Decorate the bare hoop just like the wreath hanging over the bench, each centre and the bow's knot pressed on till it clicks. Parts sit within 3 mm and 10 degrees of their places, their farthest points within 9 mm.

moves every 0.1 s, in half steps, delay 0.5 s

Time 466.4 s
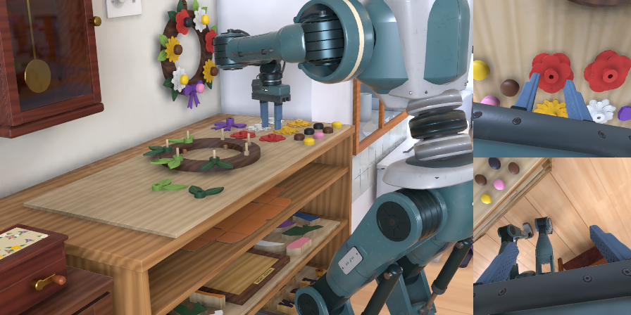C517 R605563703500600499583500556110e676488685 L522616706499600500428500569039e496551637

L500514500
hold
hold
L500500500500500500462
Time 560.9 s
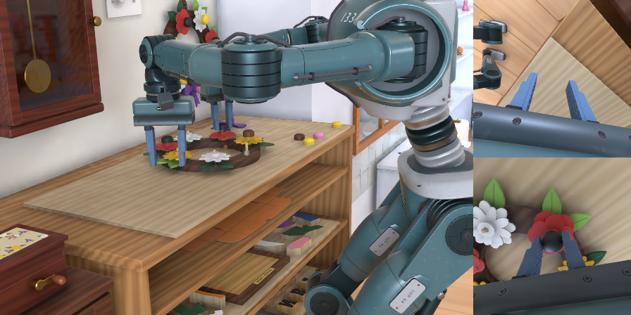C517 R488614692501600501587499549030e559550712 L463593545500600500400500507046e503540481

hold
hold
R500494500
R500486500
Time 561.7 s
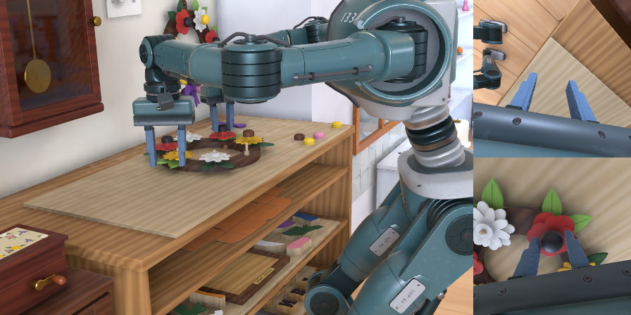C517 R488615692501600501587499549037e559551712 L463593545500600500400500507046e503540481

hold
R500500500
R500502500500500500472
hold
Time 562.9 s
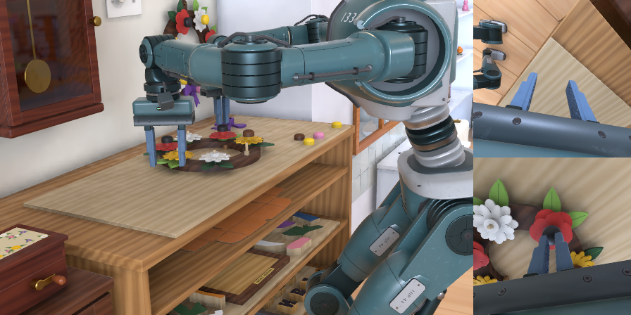C517 R488610691501600500587499549009e560549712 L463593545500600500400500507046e503540481

R500526502
R500532502
R500534502
R500536502
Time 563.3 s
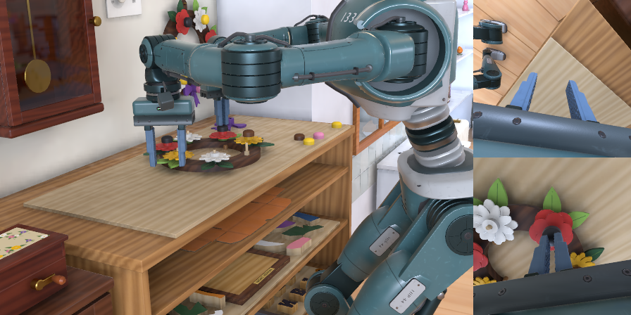C517 R488611691500600500587499549009e560550712 L463593544500600500400500507046e503540481

hold
hold
R502518502
R506500504
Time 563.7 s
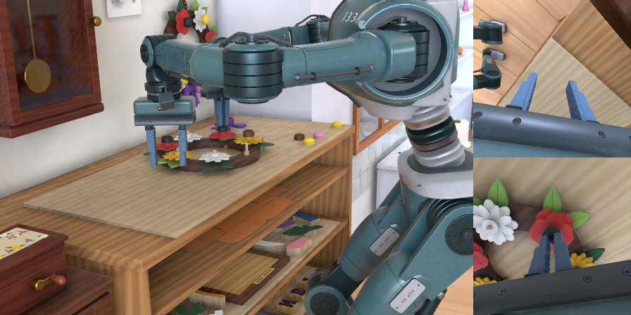C517 R488611691499600500587500549009e560550712 L464593544500600501400500507046e503539481

R527480513
R553462526500500498537
R574468537500502500500
R586490544500504500500
R594508546500508500500
R596512544500510500500
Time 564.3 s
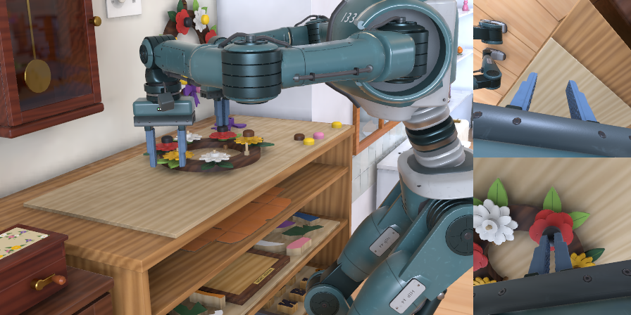C517 R488611691500600500587500549009e560550712 L463594544500600500400500507046e503540481

R594514546500510500500
R594514546500510498500
R592514546500510498500e581458479
R594514546500510500500e575466475
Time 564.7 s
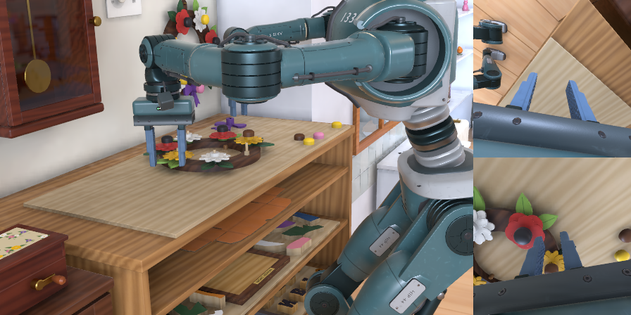C517 R502605699501600500588499548030e575543715 L463593545500600500400500507046e503540481

R594512546500510500500
R594512546500512500500
R592516546500512500500
R592514546500510500500
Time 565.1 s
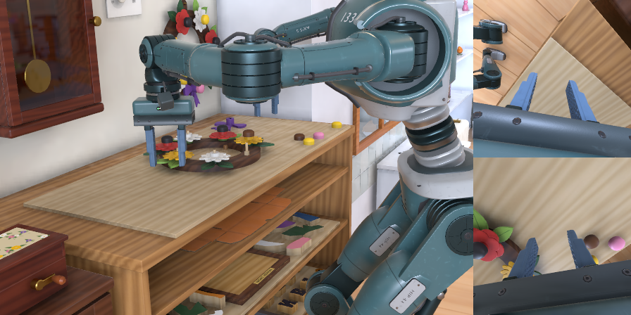C517 R522608709501600500591499541046e595533713 L463593545500600500400500507046e503540481

R594514546500510498500
R594514546500508498500e543488468
R592516546500506500500
R584518542500504500500
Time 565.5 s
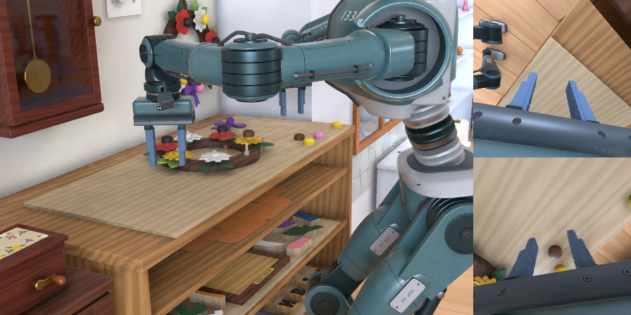C517 R543611718501600500594499534046e610525707 L463593545500600500400500507046e503539481

R561520531
R537522516
R514514507
hold
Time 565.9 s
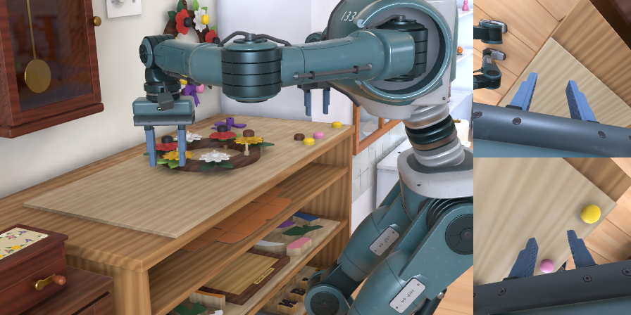C517 R562614728501600500596499527046e620520700 L463593545500600500400500507046e503539481

hold
R500500500
R500504500
R500518498500502500500
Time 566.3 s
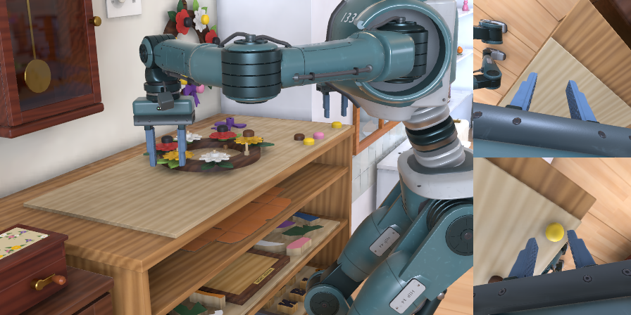C517 R576618735501600500597499526046e625520697 L463593545500600500400500507046e503540481

R500530498
R500532498
R500526500
R500514500
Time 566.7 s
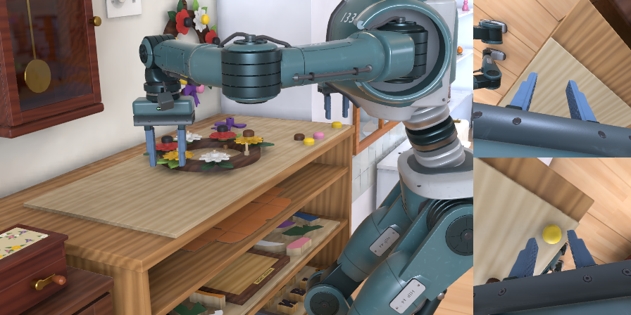C517 R577618735501600500597499526046e625520697 L463593545500600500400500507046e503540481

hold
hold
R500500500500500500460
R500500500500500500460
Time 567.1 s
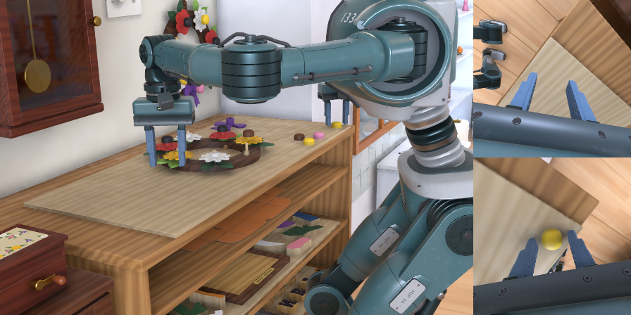C517 R577624735501600500597499525046e623522698 L463593545500600500400500507046e503540481

R500500500500500500460
R500500500500500500463
hold
hold
hold
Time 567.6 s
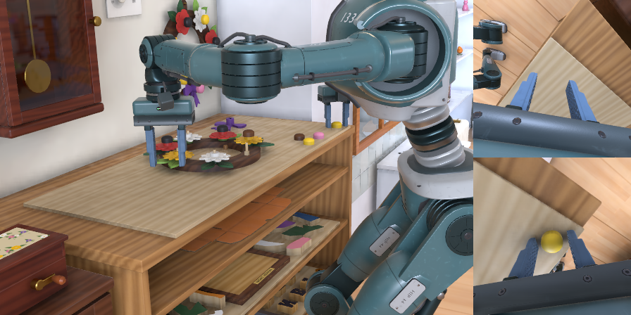C517 R577625735501600500597499525041e622522699 L463593545500600500400500507046e503540481

hold
R498482500e510500494
R492464496
R469448487
R445446476
R423458467
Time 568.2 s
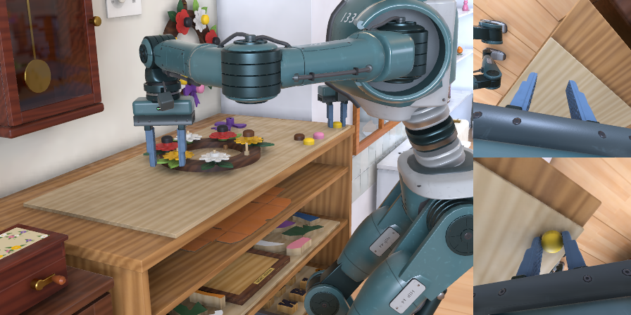C517 R577625735501600500597499525031e622522699 L463593545500600500400500507046e503540481

R408474462
R400486460e455520534
R400490458e449530536
R400492458
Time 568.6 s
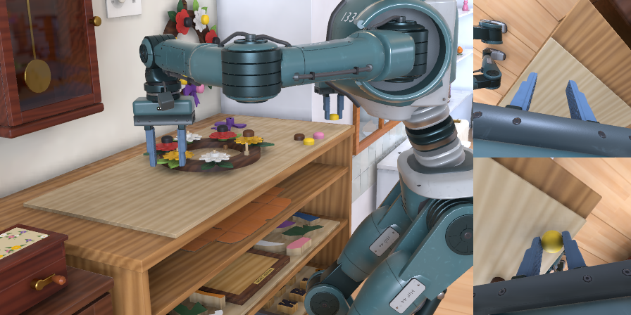C517 R572617733501600500597499525031e624521698 L463593545500600500400500507046e503539481

R400492460
R400492460
R400490460
R400490460
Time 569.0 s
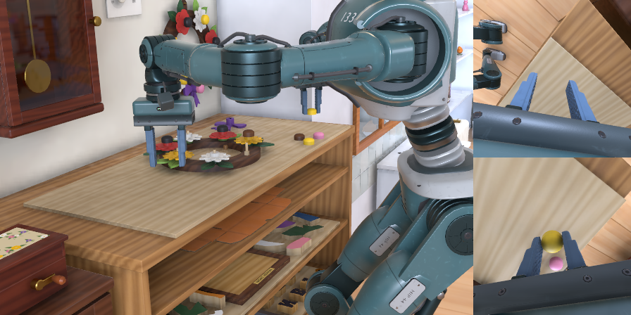C517 R553612725501600500597499525031e617521702 L463593545500600500400500507046e503540481

R402490458
R402492460
R400490460
R400490460
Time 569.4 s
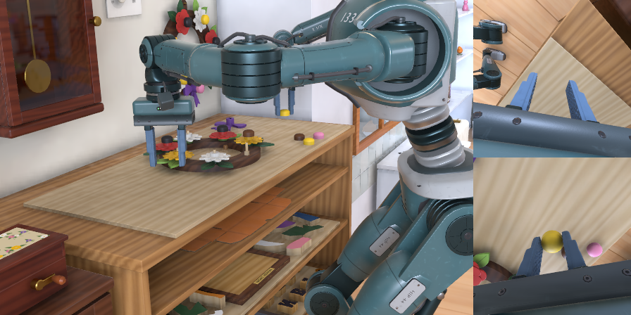C517 R531610716501600500597499525031e603528710 L463593545500600500400500507046e503540481

R400492458e402540494
R400492460
R400490460
R402492458
